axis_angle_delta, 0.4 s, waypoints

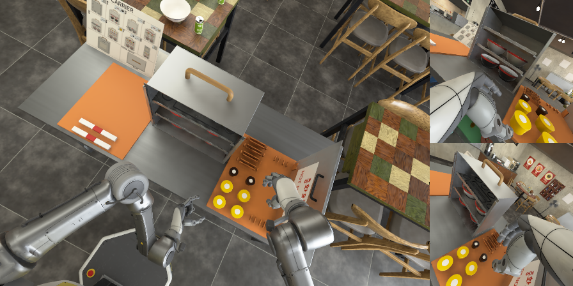R 653 -314 368, 0 0 -100, 89 46 0, 40, tips 14 23 134, 25 78 135, 6 79 135, -12 79 131. L 523 -155 86, 69 -58 -42, -66 -75 -5, 50, tips 11 -6 134, 16 -96 136, 6 -47 80, -11 -43 71. Base. Camera 430 -89 1077, 37 2 -93, 48 -86 17

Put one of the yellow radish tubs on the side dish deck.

right position: 0.0 0.1 0.0; gripper: 3.9; thumb: 0.0 0.0 0.0; index: 0.0 0.0 0.0; middle: 0.0 0.0 0.0; ring: 0.0 0.0 0.0
left position: -0.6 -0.5 -0.6; rotation: 0.90 0.12 -0.42 3.2; thumb: 0.0 0.0 0.0; index: 0.0 0.0 0.0; middle: 0.0 0.0 0.0; ring: 0.0 0.0 0.0
base: 0.0 0.0 0.0
